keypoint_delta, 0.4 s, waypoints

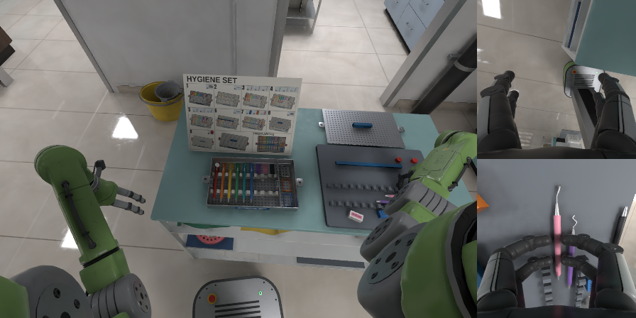R 599 759 327, -2 98 -18, -7 -18 -98, 12, tips 18 -14 131, 18 14 131, -18 14 131, -18 -14 131. L -368 655 244, 0 100 0, 100 0 10, 126, tips 18 74 147, 18 -74 147, -18 -74 147, -18 74 147. Base. Head -6 57. Camera 1643, 0 84 54, 100 0 0

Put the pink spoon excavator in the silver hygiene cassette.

R500505499500501505500500496t500501500i500500500m500500500r500499500 L500500500500500500500500500 B500500500
